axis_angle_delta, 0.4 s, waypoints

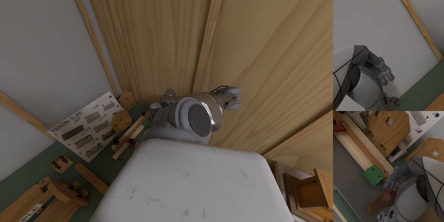R 240 -645 927, -2 -1 -100, 100 -2 -2, 43, tips 14 21 134, 26 81 135, 7 81 135, -11 44 71. L 691 117 1203, 34 -23 -91, -75 52 -41, 32, tips 15 -27 134, 25 -75 135, 7 -74 135, -11 -75 131. Base. Head -81 46. Camera 64 -82 1590, 11 -69 -72, -99 -16 0

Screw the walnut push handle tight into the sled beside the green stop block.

right position: 0.1 -0.2 0.2; rotation: 0.02 -0.01 1.00 44.5; gripper: 4.3; thumb: 0.0 0.0 0.0; index: 0.0 0.1 0.0; ring: 0.0 0.0 -0.1
left position: 0.1 0.0 0.0; thumb: 0.0 -0.1 0.0
base: 0.0 0.0 0.0
head: 0.1 0.0
